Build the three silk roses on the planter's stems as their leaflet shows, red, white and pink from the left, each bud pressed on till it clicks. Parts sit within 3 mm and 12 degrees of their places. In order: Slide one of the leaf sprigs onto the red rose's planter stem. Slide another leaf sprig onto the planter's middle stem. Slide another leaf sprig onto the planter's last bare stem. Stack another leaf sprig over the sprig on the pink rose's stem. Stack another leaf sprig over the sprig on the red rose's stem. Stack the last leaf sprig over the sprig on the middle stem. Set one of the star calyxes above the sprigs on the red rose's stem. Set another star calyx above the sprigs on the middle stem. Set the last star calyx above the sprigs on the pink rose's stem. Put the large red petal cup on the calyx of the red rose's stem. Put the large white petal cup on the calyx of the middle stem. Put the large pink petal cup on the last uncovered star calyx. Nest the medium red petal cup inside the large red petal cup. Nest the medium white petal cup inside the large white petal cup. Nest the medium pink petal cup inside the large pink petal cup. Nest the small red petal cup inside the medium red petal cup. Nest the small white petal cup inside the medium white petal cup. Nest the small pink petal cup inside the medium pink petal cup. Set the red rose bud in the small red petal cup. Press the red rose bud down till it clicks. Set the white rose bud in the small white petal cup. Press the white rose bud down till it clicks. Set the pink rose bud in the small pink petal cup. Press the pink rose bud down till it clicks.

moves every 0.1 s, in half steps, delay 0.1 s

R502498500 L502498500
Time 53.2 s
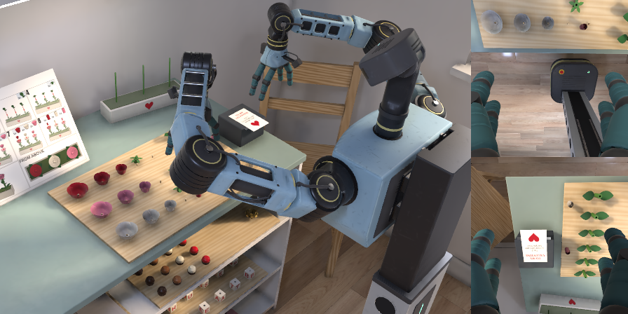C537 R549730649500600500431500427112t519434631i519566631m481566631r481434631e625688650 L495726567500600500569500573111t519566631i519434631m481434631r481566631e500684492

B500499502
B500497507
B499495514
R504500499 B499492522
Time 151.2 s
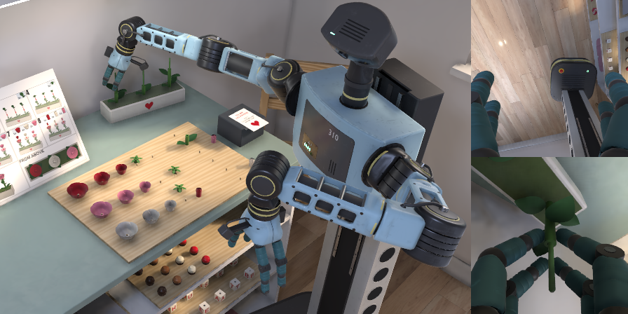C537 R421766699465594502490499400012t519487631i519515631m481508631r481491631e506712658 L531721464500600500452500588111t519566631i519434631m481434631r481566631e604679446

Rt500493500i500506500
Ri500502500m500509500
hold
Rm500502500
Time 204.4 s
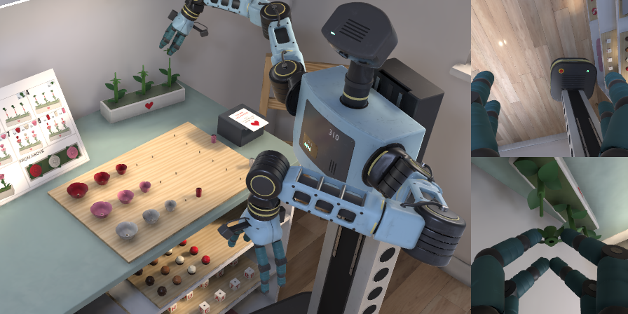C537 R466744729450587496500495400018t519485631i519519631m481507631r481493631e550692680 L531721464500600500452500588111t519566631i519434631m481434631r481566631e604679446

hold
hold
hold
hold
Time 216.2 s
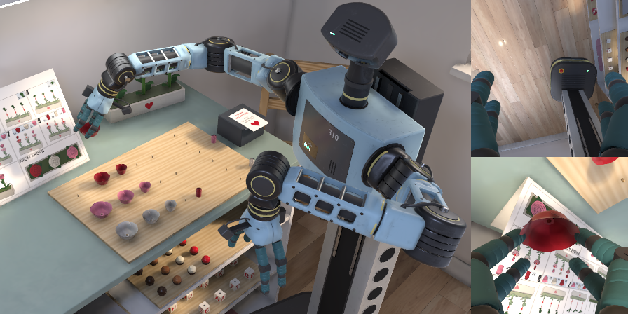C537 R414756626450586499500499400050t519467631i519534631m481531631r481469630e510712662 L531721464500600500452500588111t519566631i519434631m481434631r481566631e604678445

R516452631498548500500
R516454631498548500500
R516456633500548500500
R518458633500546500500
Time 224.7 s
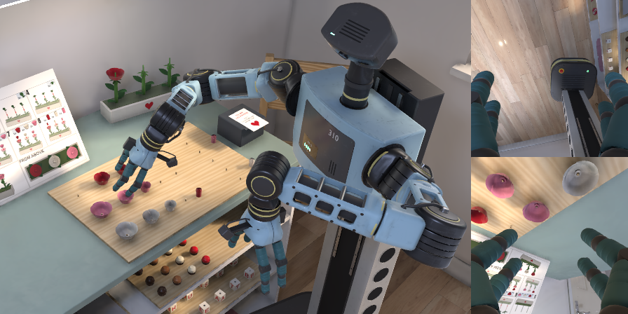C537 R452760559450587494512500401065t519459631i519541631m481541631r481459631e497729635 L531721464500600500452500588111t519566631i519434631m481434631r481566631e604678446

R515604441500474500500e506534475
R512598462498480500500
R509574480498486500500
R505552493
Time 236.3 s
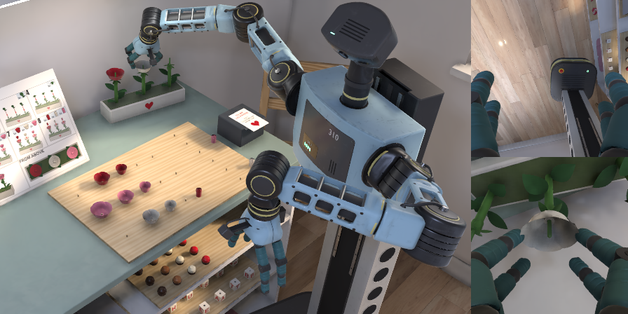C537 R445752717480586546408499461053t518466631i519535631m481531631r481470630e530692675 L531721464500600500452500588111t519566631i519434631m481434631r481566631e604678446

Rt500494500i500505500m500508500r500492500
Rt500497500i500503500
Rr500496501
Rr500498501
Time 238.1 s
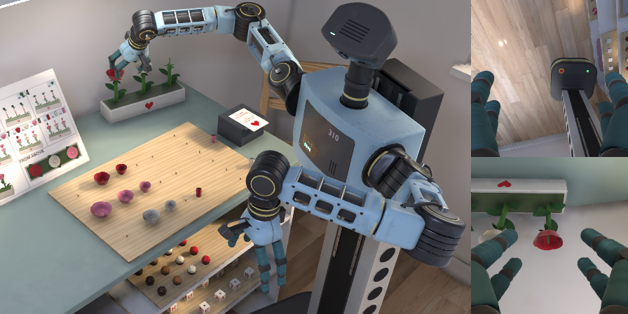C537 R437740678468586539422500437065t518459631i519540631m481541631r481459631e530691674 L531721464500600500452500588111t519566631i519434631m481434631r481566631e604679446

R471490363498472500500
R473494362500472500500
R476496364500472500500
R480500364500472500500
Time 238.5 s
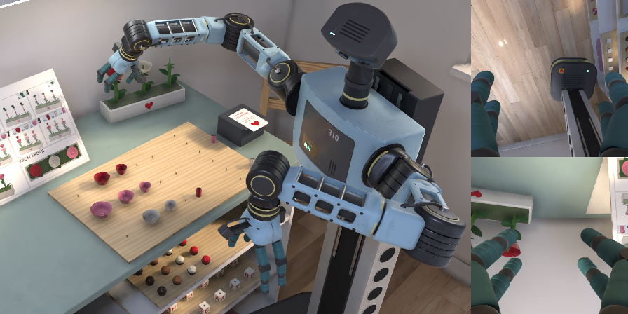C537 R431739655463587534433500426065t518459631i519540631m481541631r481459631e521698671 L531721464500600500452500588111t519566631i519434631m481434631r481566631e604679446

R484502363500472502500
R488506362498472502500
R492510364498472502500e447546445
R498514363500472500500e451540443
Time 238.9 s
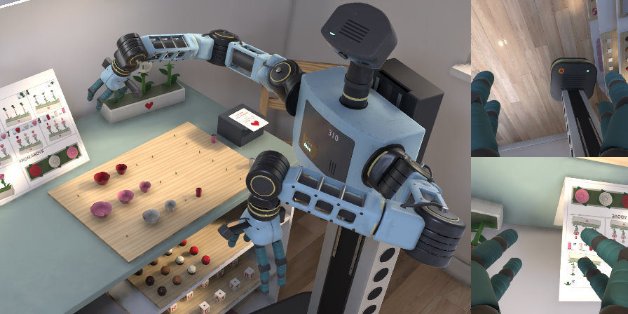C537 R427740630457587526447500415065t518459631i519541631m481541631r481459631e509710661 L531721464500600500452500588111t519566631i519434631m481434631r481566631e604679446

R504520362500472500500
R508526363500472500500
R512534367498472500500
R519540370498472500500
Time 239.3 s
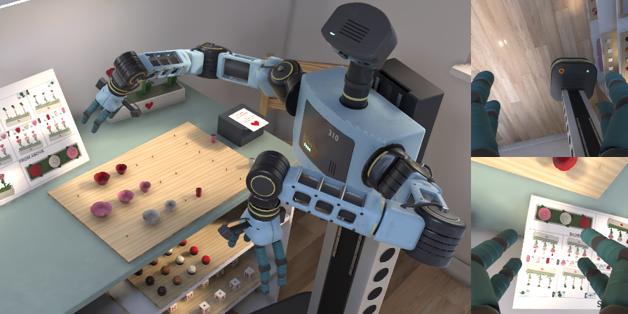C537 R427743610454587520460500408065t518459631i519541631m481541631r481459631e503715654 L531721464500600500452500588111t519566631i519434631m481434631r481566631e604679446

R524550373498472500500
R526558379500472500500
R526570387500472502500
R525580395500472500500
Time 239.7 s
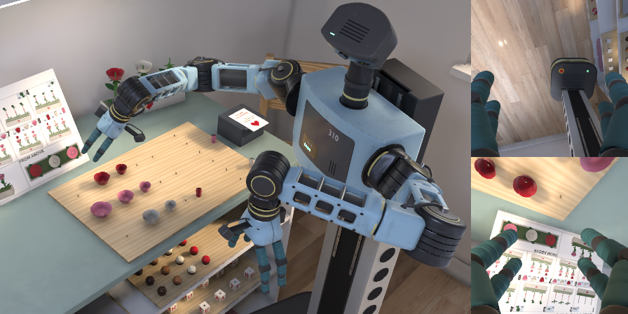C537 R430752588452587513475500403065t518459631i519541631m481541631r481459631e498721644 L531721464500600500452500588111t519566631i519434631m481434631r481566631e604679446

R525594409498470500500
R521602424498472500500
R516602445498476500500
R511594462498480500500
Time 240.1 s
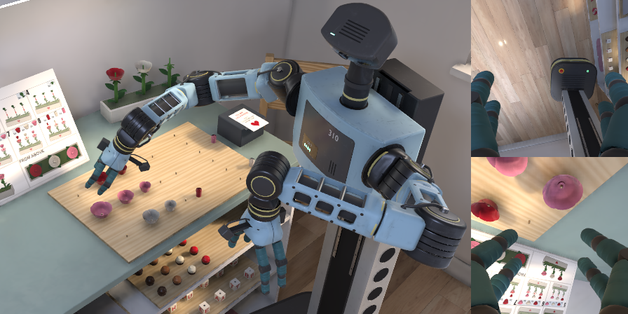C537 R433770572450587504492500400065t518459631i519541631m481541631r481459631e498730636 L531721464500600500452500588111t519566631i519434631m481434631r481566631e604679446

R507572479
R505548491
R502524500
R502510502500498500500
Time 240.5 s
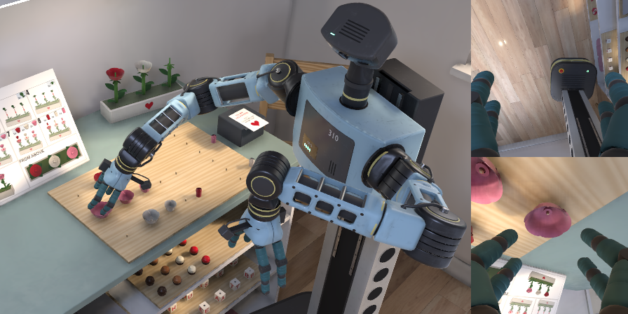C537 R434779569450587501497500400065t518459631i519541631m481541631r481459631e499733635 L531721464500600500452500588111t519566631i519434631m481434631r481566631e604679446

hold
hold
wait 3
R501498504
hold
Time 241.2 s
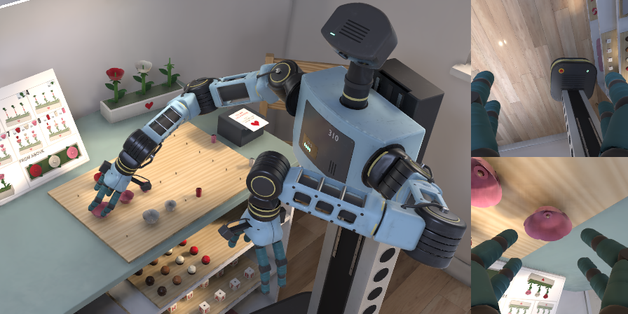C537 R434780569450587501498500400065t518459631i519541631m481541631r481459631e499733635 L531721464500600500452500588111t519566631i519434631m481434631r481566631e604679446

hold
hold
R496506501
R490512501
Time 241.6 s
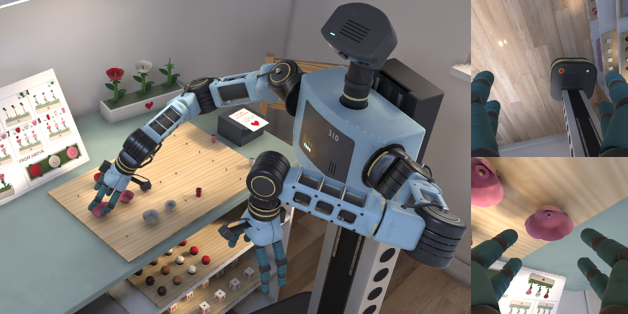C537 R434780569450587501498500400065t518459631i519541631m481541631r481459631e499733635 L531721464500600500452500588111t519566631i519434631m481434631r481566631e604679446

R484522502
R482528503
R488526502
R494518501
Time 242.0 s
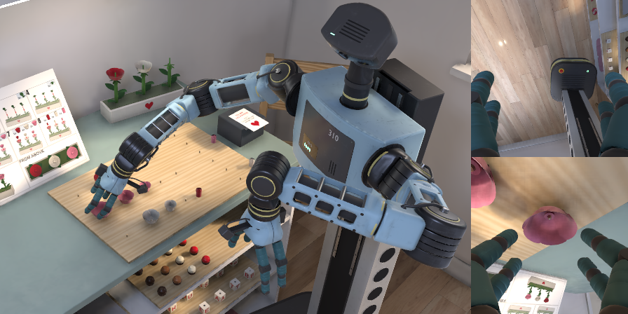C537 R431784569450587501498500400065t518459631i519541631m481541631r481459631e499734634 L531721464500600500452500588111t519566631i519434631m481434631r481566631e604679446

R500510500
hold
hold
hold
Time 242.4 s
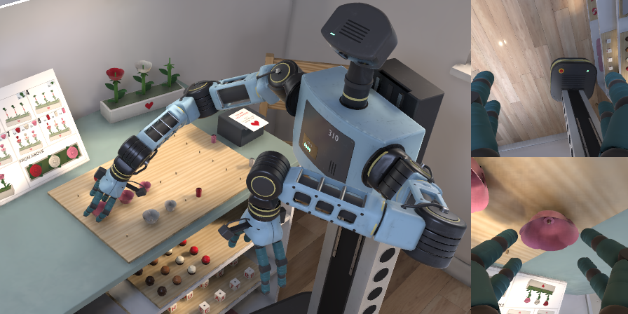C537 R430786569450587501498500400065t518459631i519541631m481541631r481459631e499735633 L531721464500600500452500588111t519566631i519434631m481434631r481566631e604679446

Rt500506500i500494500m500494500r500506500
Rt500512500i500489500m500488500r500512500
Rt500501500i500497500m500497500r500502500
Rt500500499i500497500m500497500r500502500
hold
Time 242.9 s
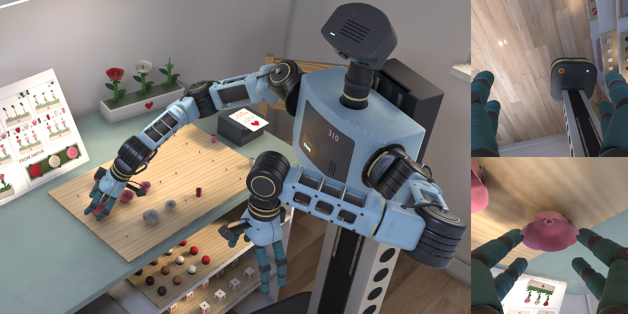C537 R430786569450587501498500400056t518464631i519536631m481534631r481466631e499735633 L531721464500600500452500588111t519566631i519434631m481434631r481566631e604679446

Rt500503500i500495500m500497500r500503500
hold
hold
Rt500503500
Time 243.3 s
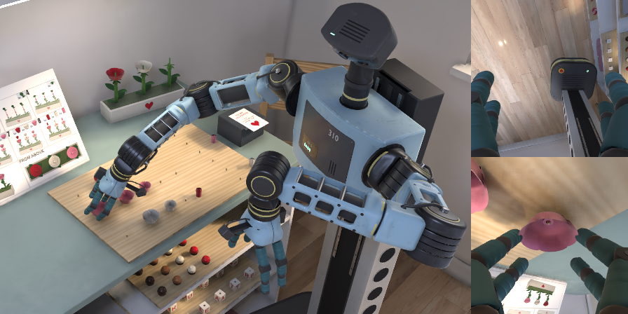C537 R430786569450587501498500400054t518465631i519535631m481532631r481468631e499735633 L531721464500600500452500588111t519566631i519434631m481434631r481566631e604679446

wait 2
R502490502
R502482502
R503464508
R504450516
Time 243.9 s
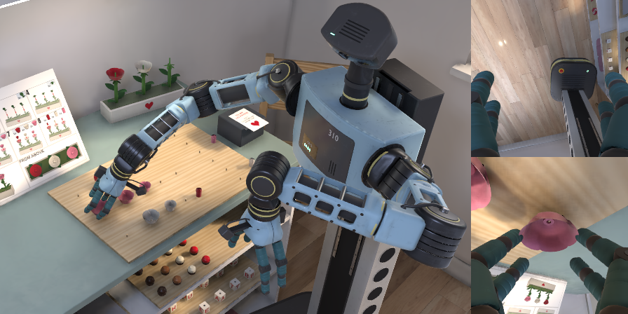C537 R430784570450587501498500400054t518465631i519535631m481532631r481468631e499734634 L531721464500600500452500588111t519566631i519434631m481434631r481566631e604679446

R510438539500502500500
R514432565500504500500
R520434592e518450582
R523438612500504500500
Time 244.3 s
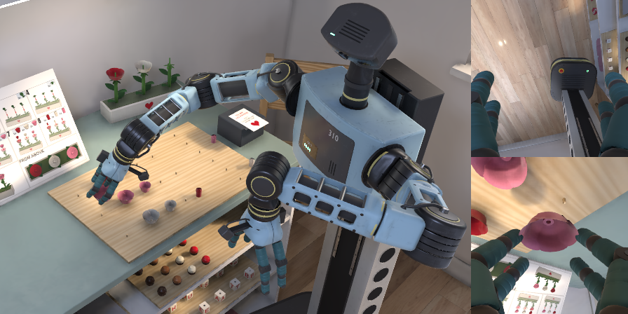C537 R432774576450587501497500400054t518465631i519535631m481532631r481468631e500731639 L531721464500600500452500588111t519566631i519434631m481434631r481566631e604679446

R527442623500504500500
R527448629500506500500
R528450631
R528452633500506498500
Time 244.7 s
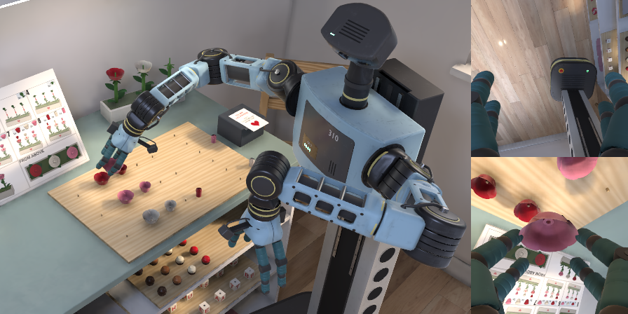C537 R437764599449586502494499400054t518465631i519535631m481532631r481468631e509716660 L531721464500600500452500588111t519566631i519434631m481434631r481566631e604679446

R528454633
R530456633500506498500
R530458633
R530458635500506500500
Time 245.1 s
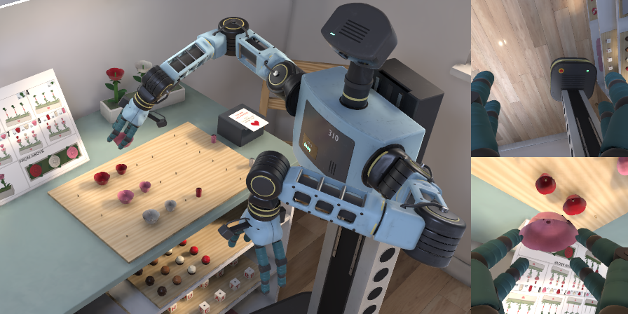C537 R441758618450586503492499400054t518465631i519535631m481531631r481468631e519702670 L531721464500600500452500588111t519566631i519434631m481434631r481566631e604679446

R530458635500506500500
R528460635500506500500
R528462635e586442509
R528464635500506500500e582458508
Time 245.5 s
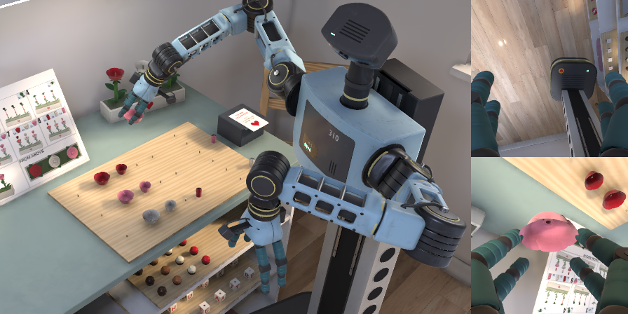C537 R446751643450586505489499401054t518465631i519535631m481531631r481468631e539681675 L531721464500600500452500588111t519566631i519434631m481434631r481566631e604679446

R531466637
R531468637502506500500
R531470637502506500500
R528472635502506500500
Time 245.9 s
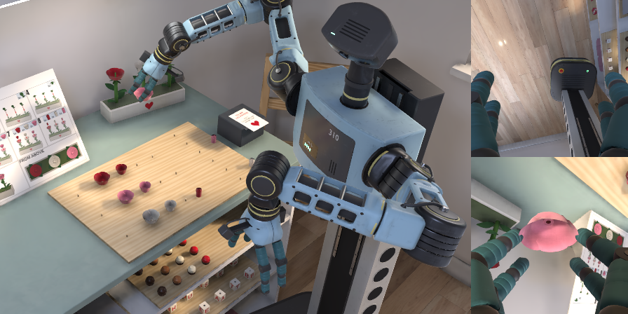C537 R450746663450586506487499401054t518465631i519535631m481531631r481468631e549677675 L531721464500600500452500588111t519566631i519434631m481434631r481566631e604679446

R530472635500506500500
R530474635500506500500
R531476637e530526510
R531480637502504500500e520530511
